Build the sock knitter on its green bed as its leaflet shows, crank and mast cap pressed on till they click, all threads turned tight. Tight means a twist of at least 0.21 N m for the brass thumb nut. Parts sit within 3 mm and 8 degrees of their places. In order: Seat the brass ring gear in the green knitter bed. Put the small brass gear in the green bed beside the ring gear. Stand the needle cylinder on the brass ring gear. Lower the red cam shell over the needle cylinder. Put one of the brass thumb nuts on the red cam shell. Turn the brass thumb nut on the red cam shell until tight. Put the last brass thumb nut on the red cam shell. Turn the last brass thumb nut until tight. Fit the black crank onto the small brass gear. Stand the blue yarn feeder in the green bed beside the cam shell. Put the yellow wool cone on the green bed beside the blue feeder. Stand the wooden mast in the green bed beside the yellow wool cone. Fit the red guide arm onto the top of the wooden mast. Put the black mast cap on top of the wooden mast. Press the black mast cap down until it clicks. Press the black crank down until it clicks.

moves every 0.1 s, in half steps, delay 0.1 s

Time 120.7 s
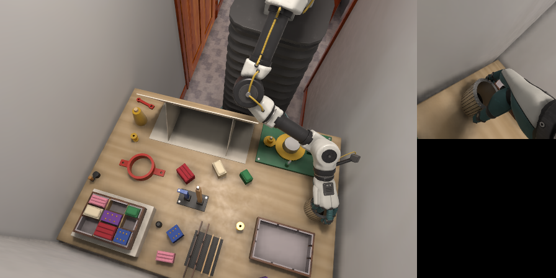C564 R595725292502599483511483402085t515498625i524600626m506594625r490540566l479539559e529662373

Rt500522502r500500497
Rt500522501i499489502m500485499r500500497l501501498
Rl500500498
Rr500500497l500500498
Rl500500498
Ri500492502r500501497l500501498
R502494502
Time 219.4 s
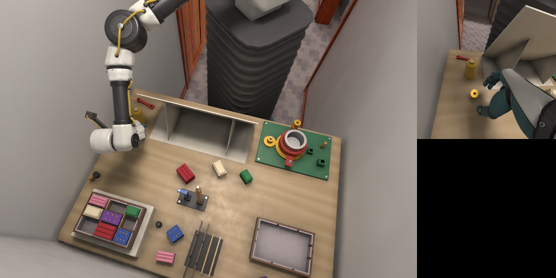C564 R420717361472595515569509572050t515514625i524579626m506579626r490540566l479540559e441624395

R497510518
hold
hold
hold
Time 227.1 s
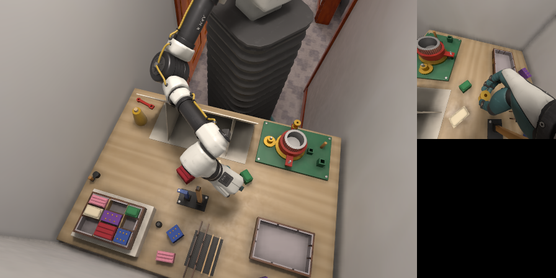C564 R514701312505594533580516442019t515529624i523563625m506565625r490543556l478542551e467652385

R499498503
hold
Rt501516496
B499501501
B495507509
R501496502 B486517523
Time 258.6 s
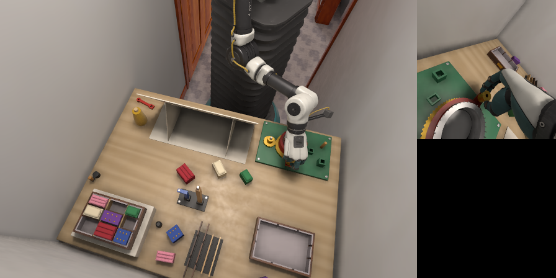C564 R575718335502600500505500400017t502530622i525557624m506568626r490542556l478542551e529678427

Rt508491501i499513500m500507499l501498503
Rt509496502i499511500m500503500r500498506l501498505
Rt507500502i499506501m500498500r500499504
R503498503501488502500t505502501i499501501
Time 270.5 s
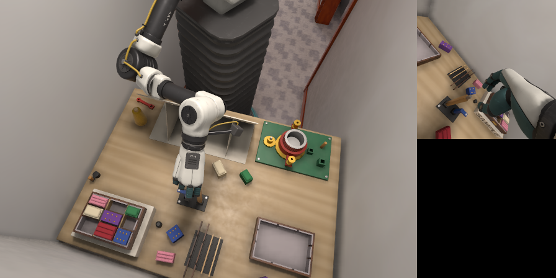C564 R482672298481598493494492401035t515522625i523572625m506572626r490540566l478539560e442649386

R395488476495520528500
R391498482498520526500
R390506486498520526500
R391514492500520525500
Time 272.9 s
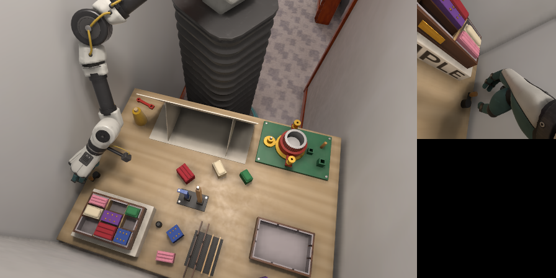C564 R384721324461592507449484416035t515522625i523572625m506572626r490540566l478539560e415626403

hold
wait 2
R503492503
R504490501
hold
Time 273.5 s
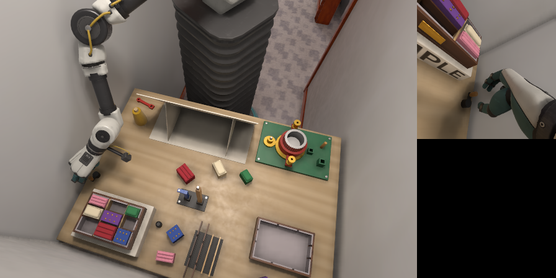C564 R384721324461592507449484416035t515522625i523572625m506572626r490540566l478539560e415625402

R504492501
hold
hold
R501508496
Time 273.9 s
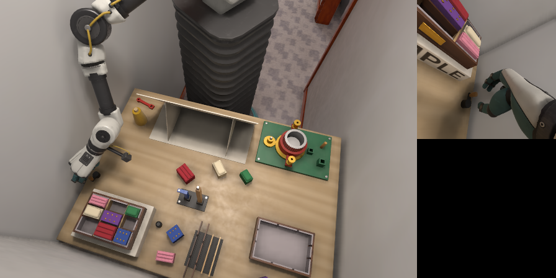C564 R384720323461592507449484416035t515522625i523572625m506572626r490540566l478539560e415624402

R500522490500498502500t500503499i500497500m500497499
R502534492500498500500t500506499i500499500r500500499l500500499
R503532497t500502500i500497500m500497500
R504526499t500504500i500499500m500498500
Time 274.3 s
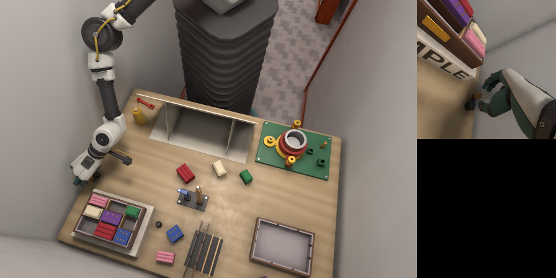C564 R384726322461592507449484415029t515525624i523570625m506570625r490540566l478539560e418635405

R504516501t500498500i500501500m500501500l501500500
R502506500t500499500i500499500m500501500
Rm500501500
Rm500499500
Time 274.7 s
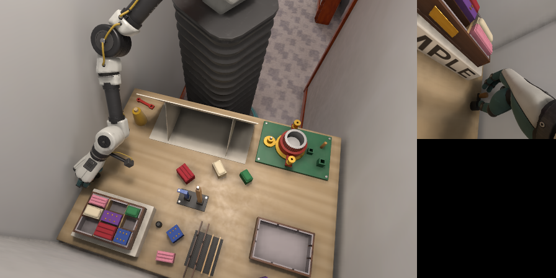C564 R384730321460592506450484415029t515525624i523570625m506570625r490540566l479539559e422643407

Rt500504500i500496500m500495500
hold
Rt500504500i500496500m500495500
Rt500504500i500496500m500495500
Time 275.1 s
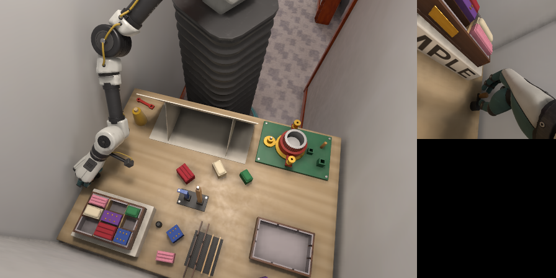C564 R384730321460592506450484415021t515529624i523565625m506565625r490540566l479539559e422643407

Ri500496500m500495500
Rt500503500i500496500m500495500
Rt500504500i500496500m500495500
Rt500504500i500496500m500495500
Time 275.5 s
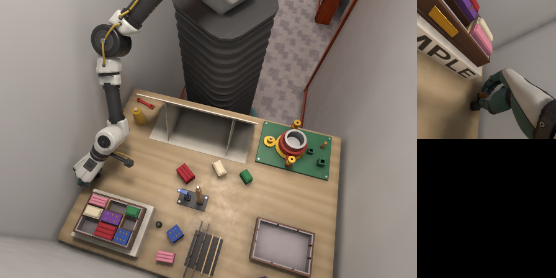C564 R384730321460592506450484415013t515532624i523561625m506559625r490540566l479539559e422643407

Rt500504500i500495500m500495500
Rt500499500i500495500m500500499
R503496503i500495500
Rt500503499i500499500m500498499
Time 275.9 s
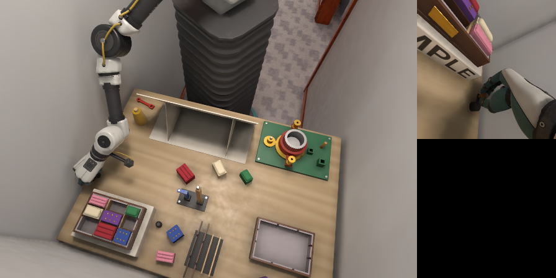C564 R384729321460592506450484415009t515533625i524556626m506557625r490540566l479539559e422643407

Rt501510498i500499499m500494499r500500499l500500499
Rt501515496i499497498m500493498r500500497l500500497
Rt501513496i499495498
Rm499493497r500500497l501500497
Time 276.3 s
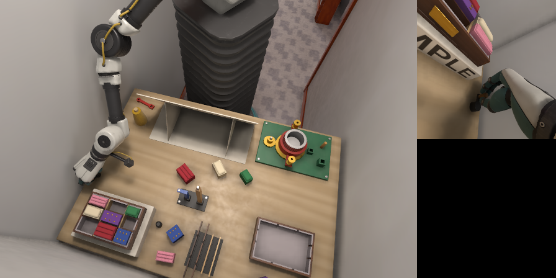C564 R384730322460592506450484415006t515535624i524556625m507557626r490540564l479539557e422643407

Rm499492497r500500497l501501498
Rl501501498
Rm499492496r500500497l500500498
Rt501512496i499494498l500500498
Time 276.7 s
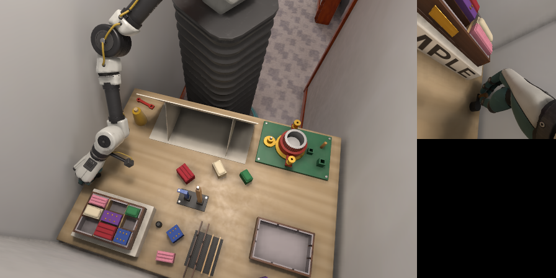C564 R384730322460592506450484415006t516535624i524555625m506556626r490540561l479540555e422643407

Rr500501497l500500498
Rt501513496l500501498
R504496499i498495498m500492496
Rr499501499l500501499
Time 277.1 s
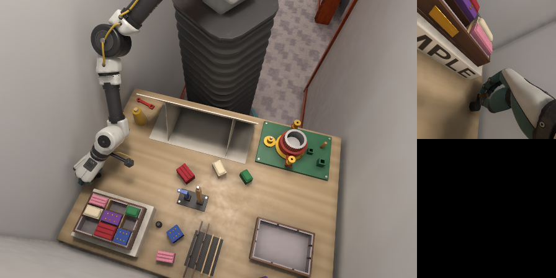C564 R384730322460592506450484415005t516535624i524554625m505556625r490541558l479541552e422643407

R502498500t501514496
Rr500501499l500501499
Rm500491496r500501499
R503490503t501515495i499494498
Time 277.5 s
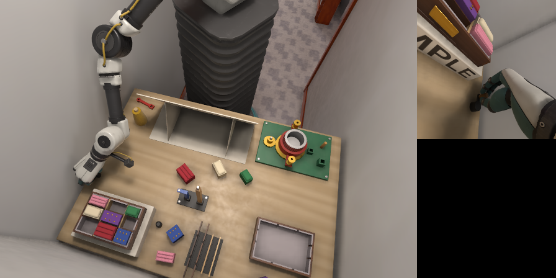C564 R384730321460592506450484415005t515535624i523555625m506556626r490542556l478542551e422643407

R502480500m500490495r500501499
R502464500
R502448500
R502444500
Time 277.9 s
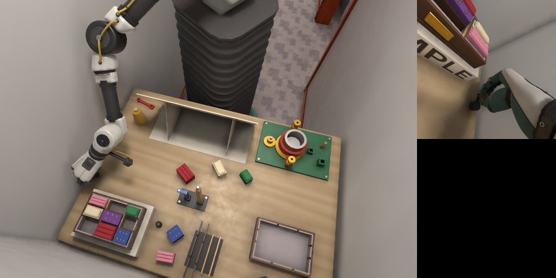C564 R384726321461592506450484415005t516535624i524555625m507555625r490543556l478542551e420639406

R504454501
R506470501
hold
hold
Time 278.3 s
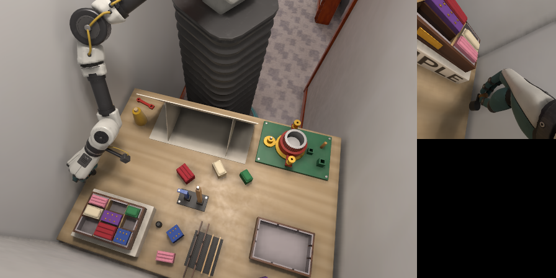C564 R384719321460592506450484415005t516535624i524555625m507555625r490543556l478542551e415624401

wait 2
R503492503
R502484500
R500468498499500504500
R501456488502500511500
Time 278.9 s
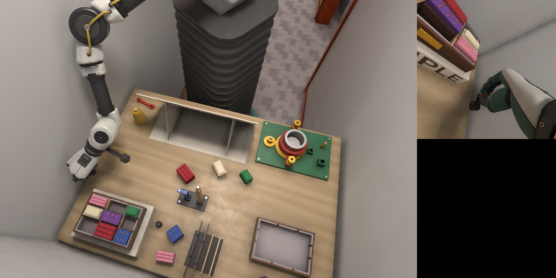C564 R384718321461592506450484415005t516535624i524555625m507555625r490543556l478542551e415622400

R501446469503500521500
R504442460505502528500
R511442462511506530500
R522446470516510527500
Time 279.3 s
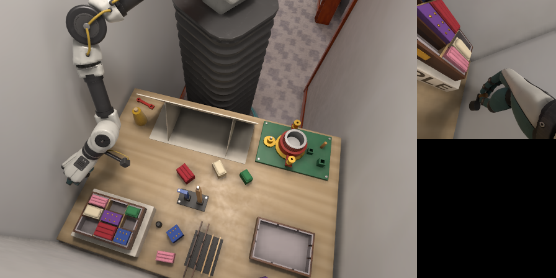C564 R383709315449586508452479415005t516535624i524555625m507555625r490543556l478542551e417618394

R537452474522510518500
R549456477526510512500
R561458476530508503500
R572458474532506495500t499515495
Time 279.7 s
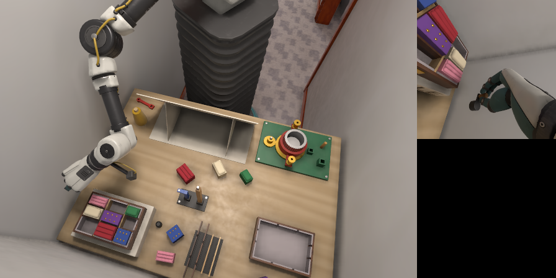C564 R390699309439575526448486416005t516535624i524555625m507555625r490543556l478542551e426635392

R581454470531500489500
R582450467531494483500
R568442465528488478500
R545440466523484475500
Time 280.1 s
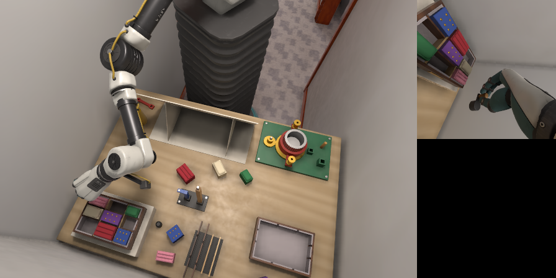C564 R404691304445573541447507415005t516535624i524555625m507555625r490543556l478542551e435641385

R510446476517480473500
R473456493514478475500
R456468510513480479500
R465482518512486486500
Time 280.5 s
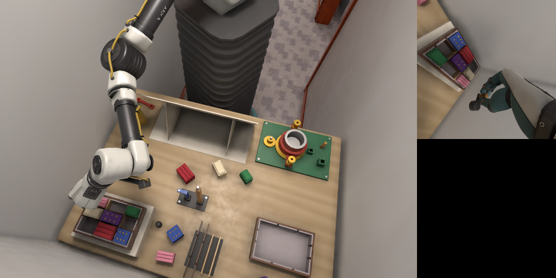C564 R408682299452576545462528412005t516535624i524555625m507555625r490543556l478542551e435633380

R483490519508492492500
hold
hold
hold
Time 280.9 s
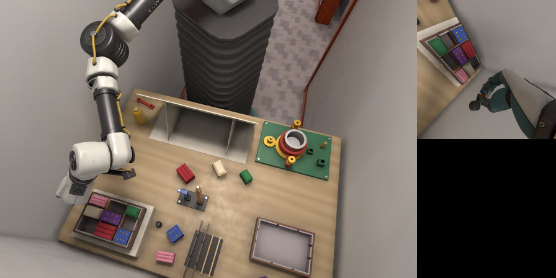C564 R403680301455576546471536412005t516535624i524555625m507555625r490543556l478542551e429622381

hold
hold
hold
B500500505
B499501514
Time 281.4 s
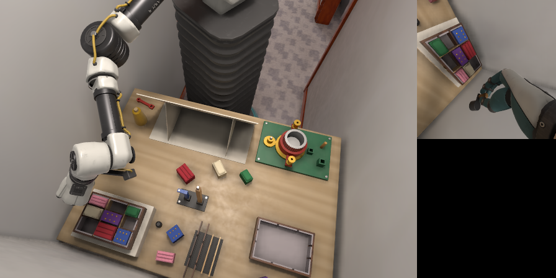C564 R403680301455576546470536412005t516535624i524555625m507555625r490543556l478542551e429623381

B499501525
B498502536
B498502546
B497503555
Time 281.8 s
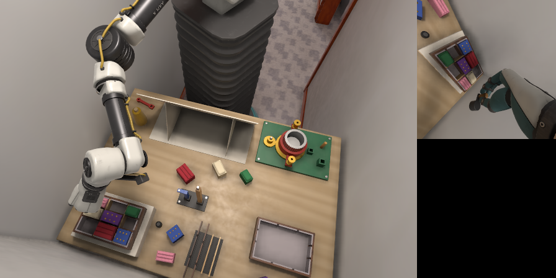C564 R414680294452576543476536410005t516535624i524555625m507555625r490543556l478542551e435623376

B497503563
Rt498515495i499495498m499490495 B496504571
B496504575
B496504579
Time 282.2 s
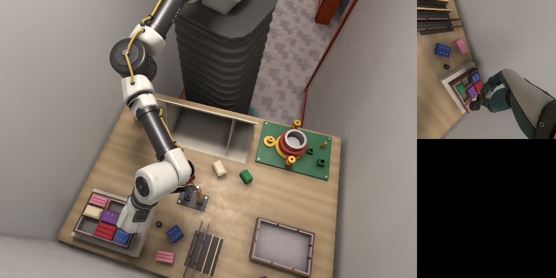C564 R447680280445576534493536407005t516535624i524555625m507555625r490543556l478542551e453623364

B496504582
B495504582
B495504582
R498494506 B496504581
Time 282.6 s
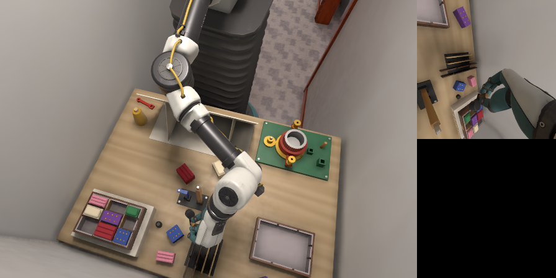C564 R492680271438576520514536408005t516535624i524555625m507555625r490543556l478542551e479623354

B496504577
B496504570
B497503564
B497502555
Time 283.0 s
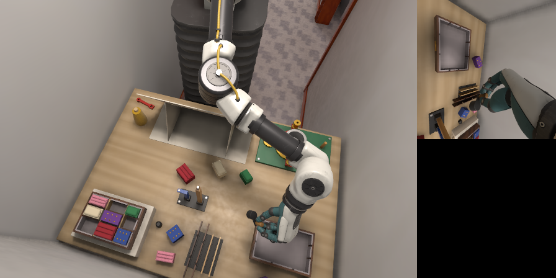C564 R537680273435576506535536414005t516535624i524555625m507555625r490543556l478542551e505623351

B497502547
B498502537
B499502527
B499501516
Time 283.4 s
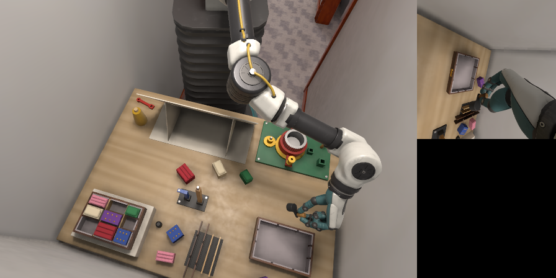C564 R565680278435576497547536419005t516535624i524555625m507555625r490543556l478542551e522623351

hold
hold
hold
hold
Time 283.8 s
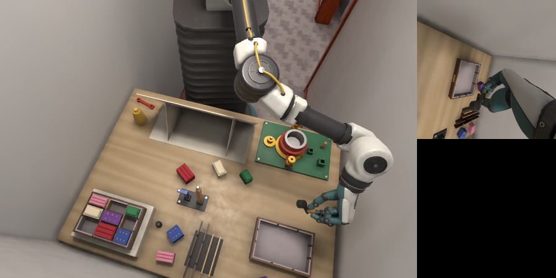C564 R570680280435576495549536421005t516535624i524555625m507555625r490543556l478542551e525623352

hold
hold
E495500
E475500
E443499
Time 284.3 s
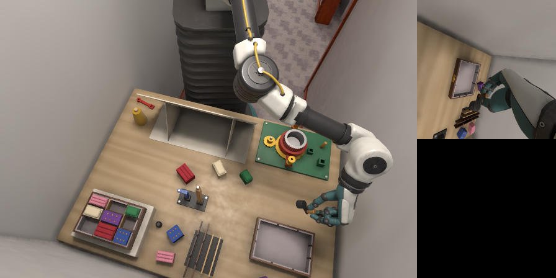C564 R570680280435576495549536421005t516535624i524555625m507555625r490543556l478542551e525623352

E408499
E382498
E370498
E375498
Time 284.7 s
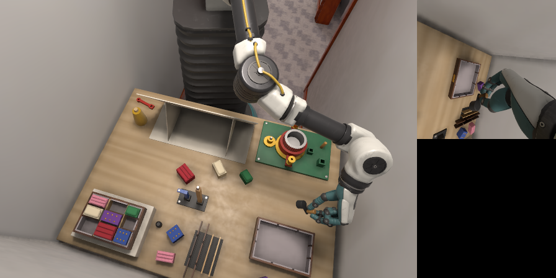C564 R570680280435576495549536421005t516535624i524555625m507555625r490543556l478542551e525623352

E398498
E433499
hold
Ri499496498m499489494
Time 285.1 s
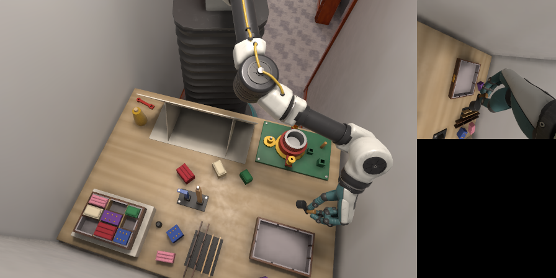C564 R570680280435576495549536421005t516535624i524555625m507555625r490543556l478542551e525623352

hold
hold
hold
hold
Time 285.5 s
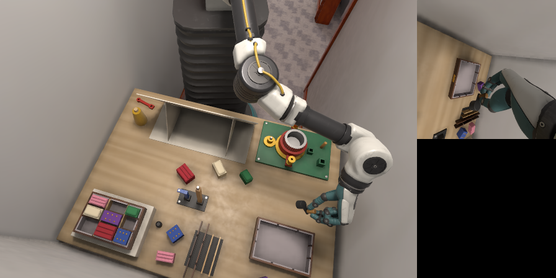C564 R570680280435576495549536421005t516535625i524555625m507555625r490543556l478542551e525623352

R496504513506496502500
R494514521511492505500
R491526529518486510500
R488532534523480513500
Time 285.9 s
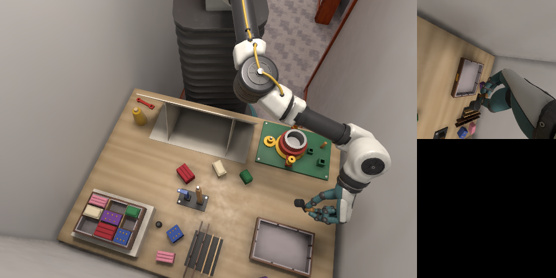C564 R569682282434575496551541424005t516535625i524555625m507555625r490543556l478542551e525624352

R487532538525476514500
R485530537525474516500
R485526535525474516500
R486524533525474514500
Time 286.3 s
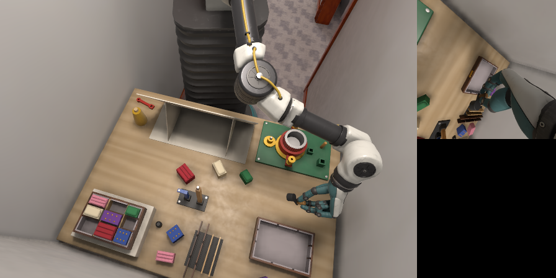C564 R567689289426568497557559443005t516535625i524555625m507555625r490543556l478542551e526628354

R486518531523472513500
R484518531523470513500
R485514529524470511500
R484512526524470511500
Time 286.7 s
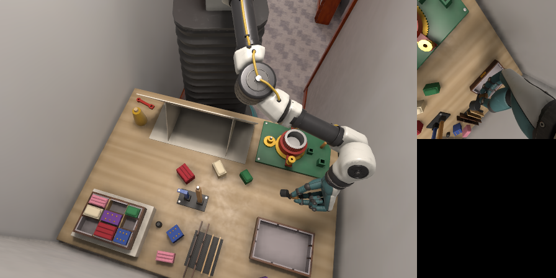C564 R564694294421561492560573466005t516535625i524555625m507555625r490543556l478542551e527631355

R484510525522470511500
R484512525522470511500
R487508523522470509500
R487506521522468509500
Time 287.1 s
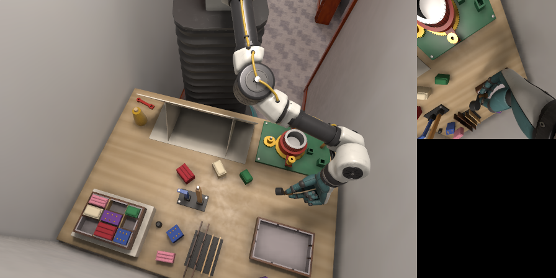C564 R561697298419557484558581492005t516535625i524555625m507555625r490543556l478542551e526633355

R488504519520466508500
R485506521521468506500
R486504519521468506500t499516494i499497499
R489502517521468506500
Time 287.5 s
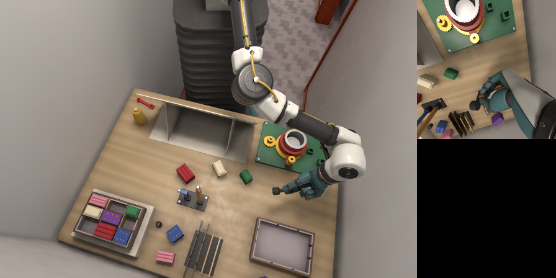C564 R559699301421556474553583518005t516535625i524555625m507555625r490543556l478542551e525633355

R490502518521468506500
R490502518522466504500
R490502518522466504500
R493500517520468504500
